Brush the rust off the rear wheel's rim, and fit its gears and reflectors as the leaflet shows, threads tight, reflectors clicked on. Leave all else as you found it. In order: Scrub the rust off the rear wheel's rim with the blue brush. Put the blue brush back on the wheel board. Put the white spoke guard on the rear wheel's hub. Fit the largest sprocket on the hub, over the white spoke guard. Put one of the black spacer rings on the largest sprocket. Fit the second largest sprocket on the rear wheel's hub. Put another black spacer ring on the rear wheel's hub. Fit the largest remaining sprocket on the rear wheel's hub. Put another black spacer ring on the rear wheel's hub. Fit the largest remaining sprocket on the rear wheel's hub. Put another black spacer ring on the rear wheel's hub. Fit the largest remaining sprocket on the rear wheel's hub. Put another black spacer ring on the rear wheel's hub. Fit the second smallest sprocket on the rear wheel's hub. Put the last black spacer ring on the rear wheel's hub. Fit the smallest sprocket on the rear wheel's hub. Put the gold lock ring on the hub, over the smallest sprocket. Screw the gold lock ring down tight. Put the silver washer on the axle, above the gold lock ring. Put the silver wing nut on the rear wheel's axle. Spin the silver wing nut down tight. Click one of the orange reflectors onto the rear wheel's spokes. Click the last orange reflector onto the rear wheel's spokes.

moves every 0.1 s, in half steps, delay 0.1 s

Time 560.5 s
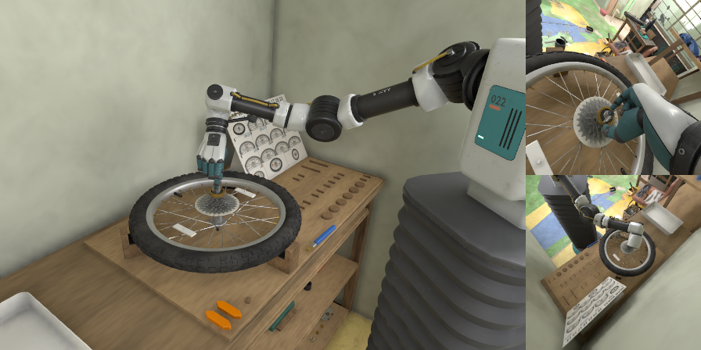C527 R474628494500600500491500400017t515525624i516570626m506543574r490540566l478539560e547577491

R501496492t500505499i500494499m500500499r500500499l501500499
R501496492t501514497i502487496m500500497r500500497l501500497
R502496491t502520494i503481493
R503494493500502500500t502515496i502486496m500500497r500500497l501500497
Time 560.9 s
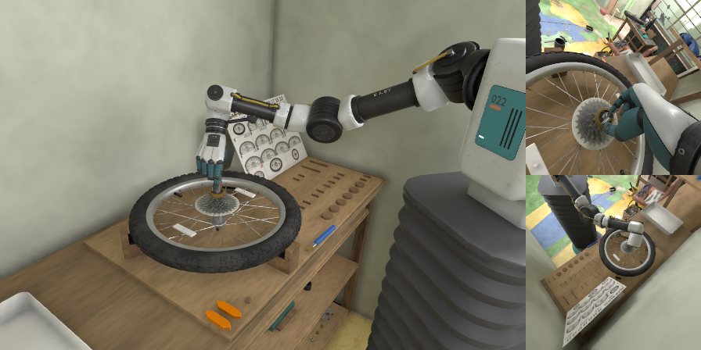C527 R474628493500600500491500400007t514531623i516561624m506543572r490540565l479539558e547577491

R503494495500518500500t502508498i500494498m500500497r500500497l501501497
R504496499500540500500t502502500i499500501m500500497r500500497
R506498501500558502500t502495502i498507503m500500497r500500497l500500498
R504498501500570500500t502493502i498509503m500500497r500501498l500501499
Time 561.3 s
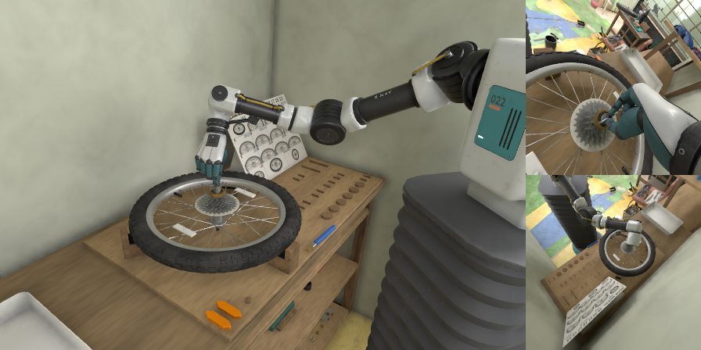C527 R473627492500600500473500404000t513535622i517556623m507543569r490540561l479540555e556582497

R504498499500574500500m500500501r500501501l500500501
R502498498500574500500t502496501i499506501m500500503r500501503l500500503
R502498498500574502500
R499498496498574502500m500500503r500500503l500499503
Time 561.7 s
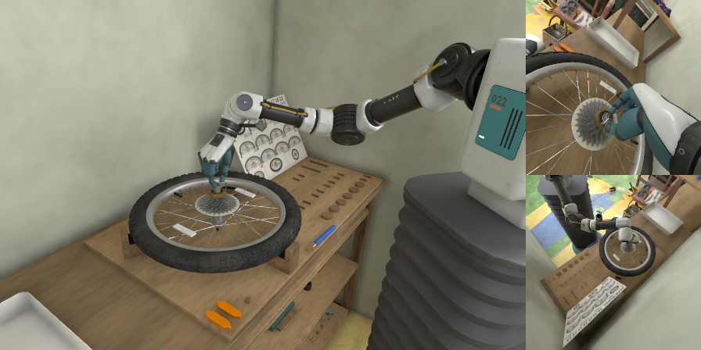C527 R474627492501600501428501431010t513529624i516563625m507543570r490541562l479540556e570585507

R500498498498576502500
R500498498500576500500
R500498498500576500500
R500498500500574500500m500500501
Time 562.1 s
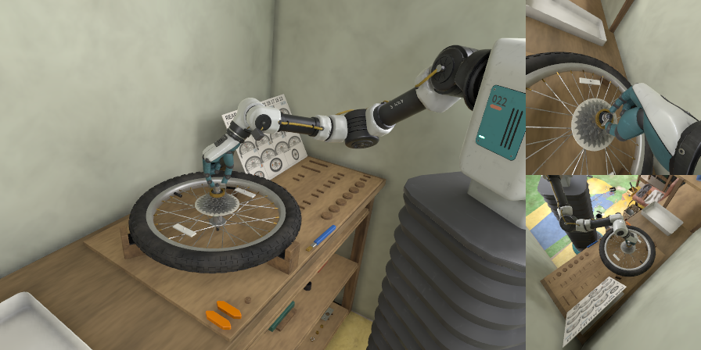C527 R474627492500600500402500478011t511528624i516564625m507543572r490541564l479539558e576592505

R500498500502574500500
R500498502502576500500
R500498502502576500500
R503498504502576500500
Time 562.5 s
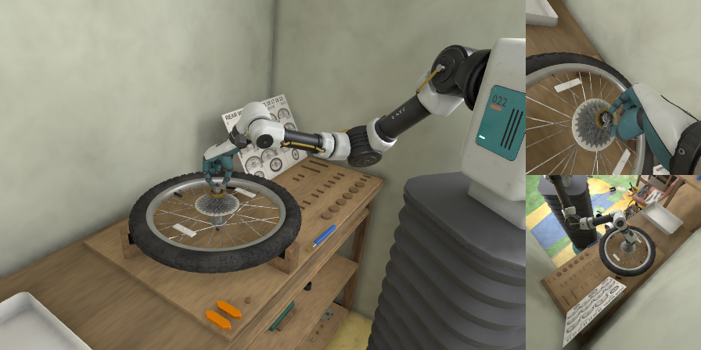C527 R474627491500600499405500531011t508527624i517564625m507543572r490541564l479539558e574601491

R503498504502568498500
R505498503502558498500
R507498505502538498500
hold
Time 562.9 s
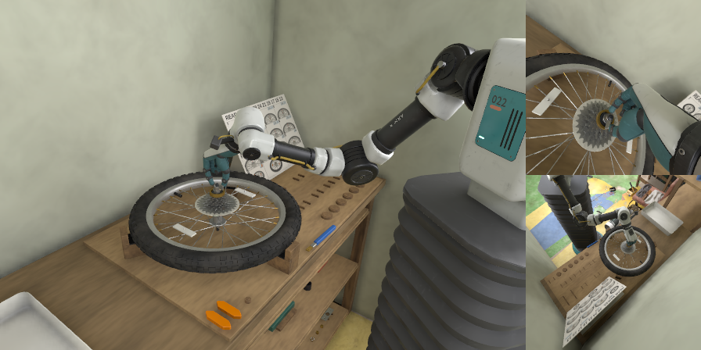C527 R473627491499600499427500568011t503528623i518563625m507543573r490541564l479539558e569604479

hold
R509498504502486498500
R507498505502468498500
R507496505502454500500
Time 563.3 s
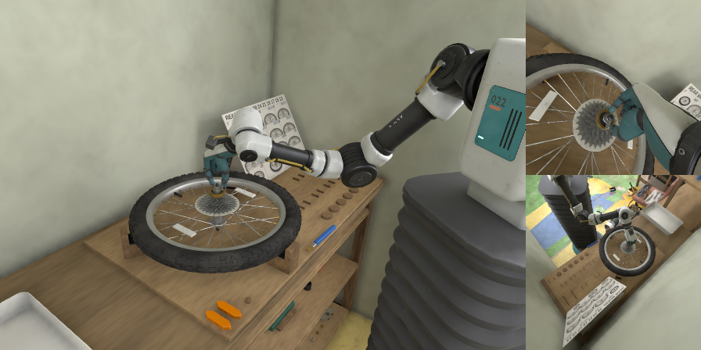C527 R473627491500600499423500564011t505528623i518563625m507543573r490541564l479539558e570603482

R507496505502448500500
R505494503502450500500
R503492504502458500500
R502486502500474500500
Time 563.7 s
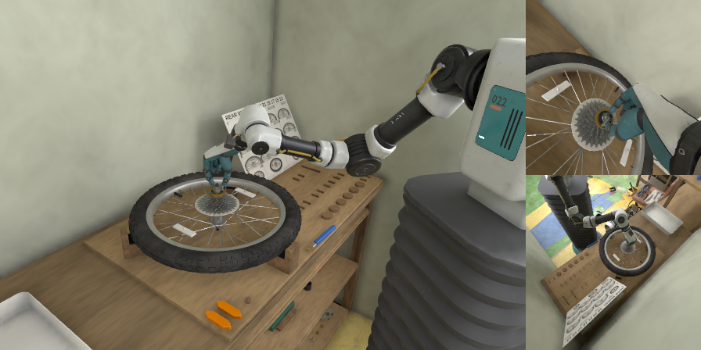C527 R474627492500600500406500533011t513528624i516564625m507543573r490541564l479539558e575600493

R502478500500490500500r500500501
R502474500
R502478498t500499500m499500502r500500501l500500501
R502486498
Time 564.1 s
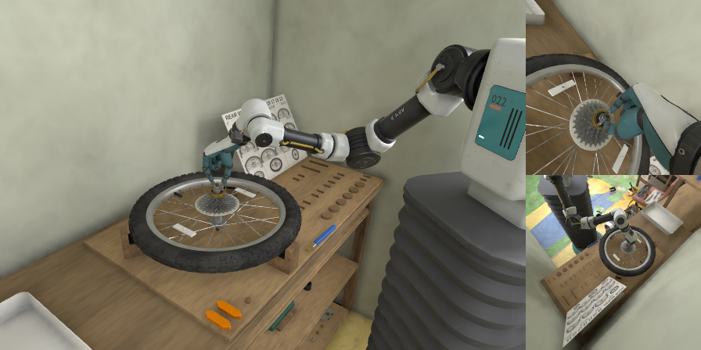C527 R474624492500600500404500526012t515528624i515566626m507543573r490541565l479539559e574598496

R502492498
hold
hold
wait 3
R499498496
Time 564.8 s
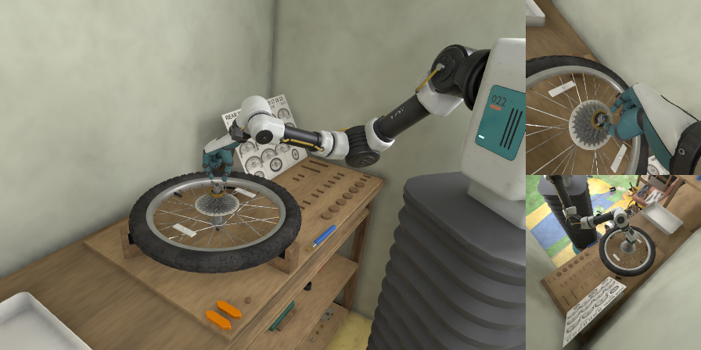C527 R474623492500600500403500526013t515527624i515566626m506543574r490541566l478539559e574597496

hold
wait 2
Rt500499500i500502500
Rt500491502i500512502m500501512
Rt500479502i503522502m499510532
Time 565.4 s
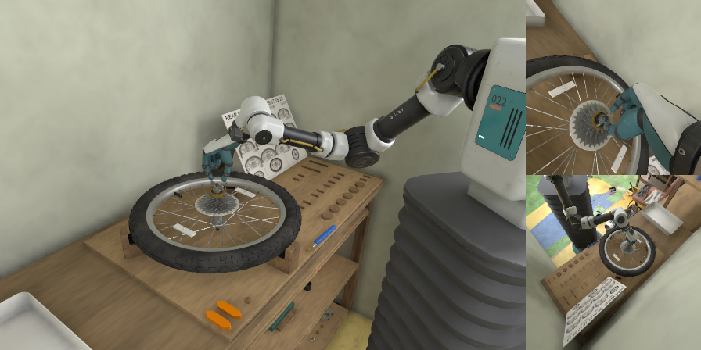C527 R474623492500600500403500526014t515526624i515567626m506543575r490541566l478539559e574598496

Rt500467500i506532500m498538547
Rt501473498i506523498m500559537
Rt500480496i506517496m502552518
Rm502527503
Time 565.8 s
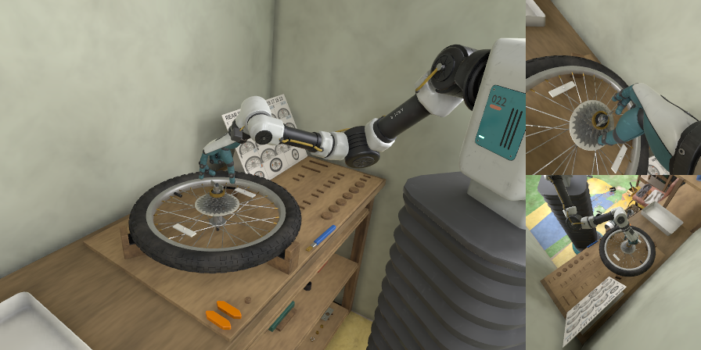C527 R474623492500600500403500526084t515494625i521598627m505588625r490541566l478539559e574598496

Rm501510500
Rm500504499
hold
R502494500t500511502i500498500m500495500
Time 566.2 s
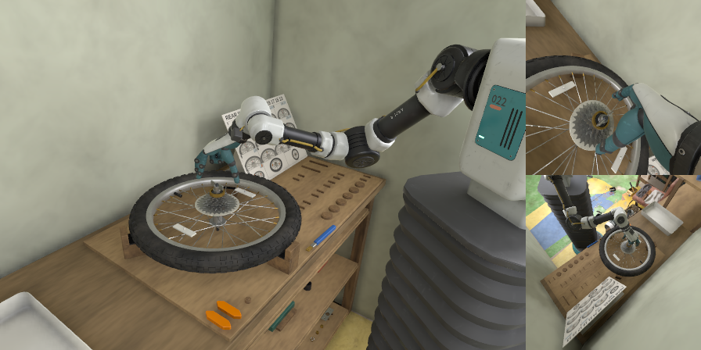C527 R474623492500600500403500526096t515488623i523601626m506606625r490541566l478539559e574598496

R502490500t500518502i500491500m500488500
R502486498m500487500
Rt500512500m500488500
Rt500511500i500494499m500488500
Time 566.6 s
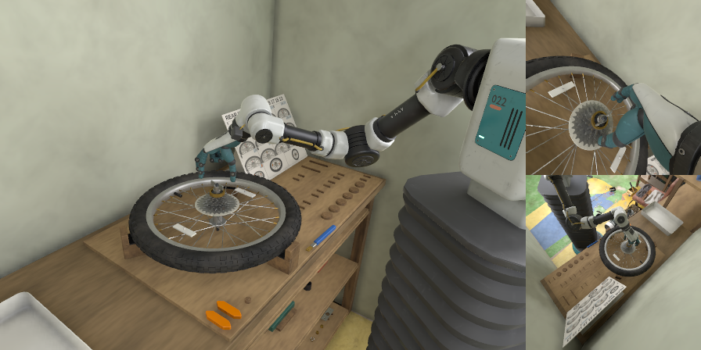C527 R474621492500600500403500526074t515504625i523592626m506594625r490541566l478539559e574597496

R502496498t500513500i500491499m500488500
Rt500512500i500490500m500488500
Rt500510500i500489500m500488500
Rt500509500i500488500m500488500 B499501506
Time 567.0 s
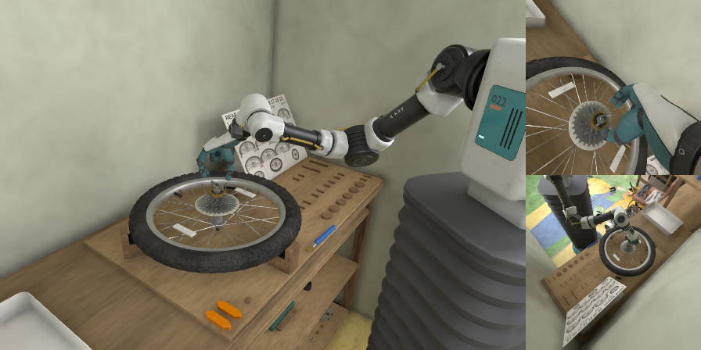C527 R474621492500600500403500526048t515518625i523582626m506579625r490541566l478539559e574597496

Rt500502500i500488500m500495500 B498502521
Rt500503500i500494500m500495500 B496503539
Rt501500500i500499500m500499500 B494504553
Rt501509498i500497499m500495499r500500499l501500499 B492504561
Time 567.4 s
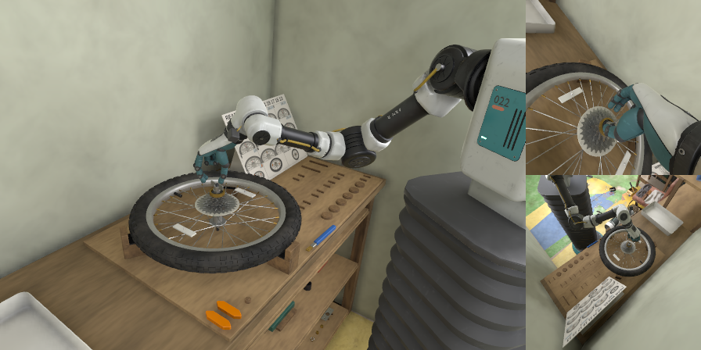C527 R469621479500600500402500518032t515523625i523570626m506570625r490541566l478539559e567597490

Rt500503499i500498499m500499499r500500501l501500500 B492505564
Rt501509498i500494499m500496499r500500499l500500499 B493504558
Rt500497501i500500501m500501501r500500501l500500501 B495503546
B497502530
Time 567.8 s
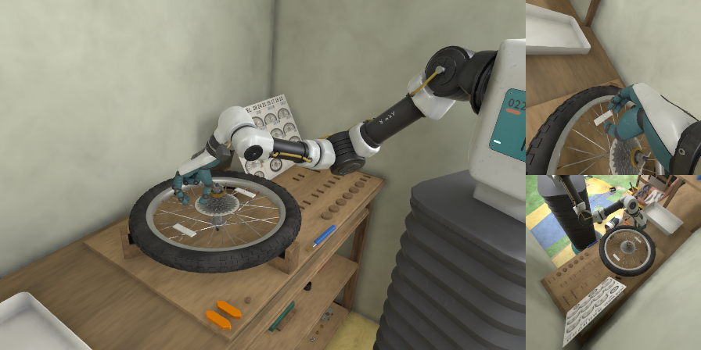C527 R462621450500600500400500501022t516530623i523566625m506567624r490541565l479539559e557597479

B499501513
hold
hold
hold
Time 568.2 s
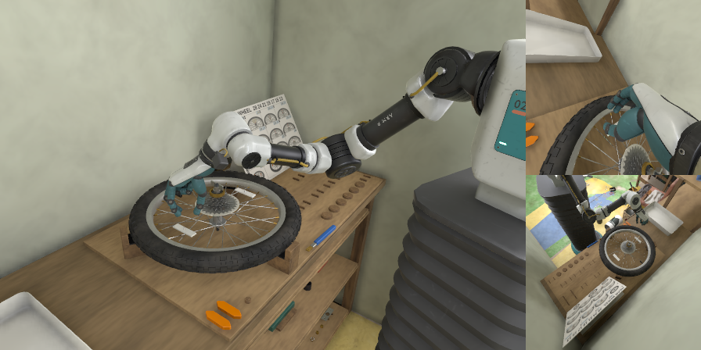C527 R461621444500600500400500497028t515526624i523568626m506569626r490541566l479539560e556597477

hold
R510510485500492500500
R517524472500482500500
R525538461500472500500
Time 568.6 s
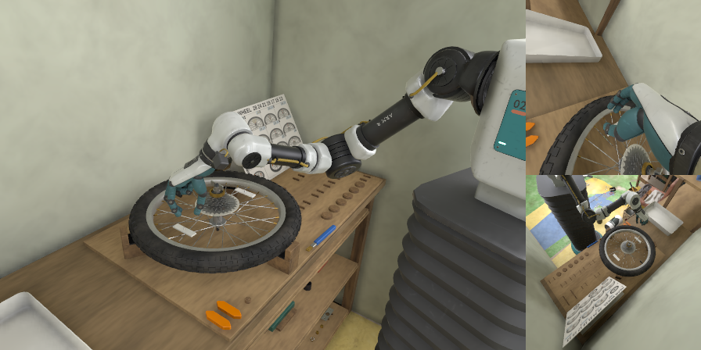C527 R462623442500600500400500493028t515526624i523568626m506569626r490541566l479539560e557599476

R530544451500466502500
R532548447500464502500
R530548447500464500500
R530550447500464500500
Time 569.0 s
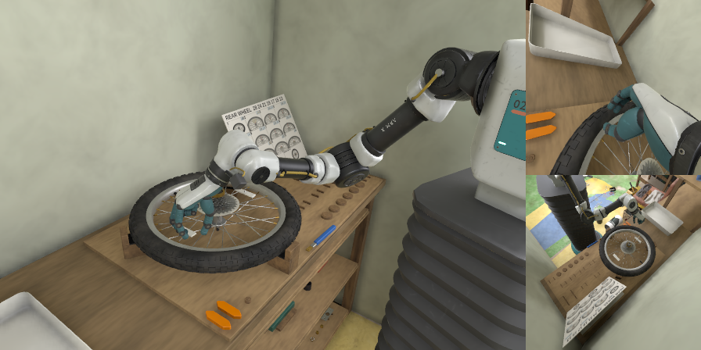C527 R468633432499600500405500469028t515526624i523568626m506569626r490541566l479539560e563604472

R530550449498464500500
R530550449498464500500
R530548449500464500500
R532548447500464502500
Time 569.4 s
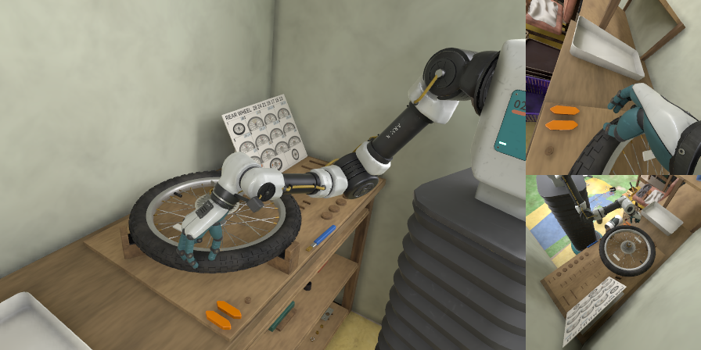C527 R474644422500600500416500445028t515526624i523568626m506569626r490541566l479539560e567608466

R530548447498464502500
R530550449500464500500
R528546451500466500500
R525536459500472500500
